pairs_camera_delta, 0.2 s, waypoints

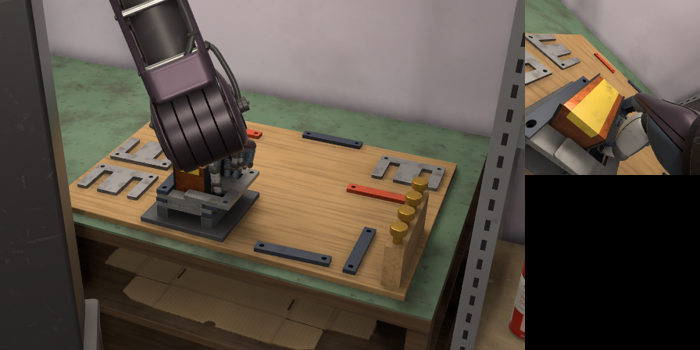R -61 10 1201, -2 86 51, 38 -47 80, 34, tips 14 16 104, 20 63 105, 6 63 105, -9 36 47, -18 35 43. Base. Camera 700, 1 -86 -51

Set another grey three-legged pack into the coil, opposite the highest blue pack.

position x=+0 y=+1 z=+0 grip=-14 thumb thumb_x=+0 thumb_y=-1 thumb_z=+0 index index_x=+0 index_y=-1 index_z=+0 middle middle_x=+0 middle_y=-1 middle_z=+0 ring ring_x=+0 ring_y=+0 ring_z=+0 little little_x=+0 little_y=+0 little_z=+0 | base forward=+0 left=+0 turn_left=+0.0
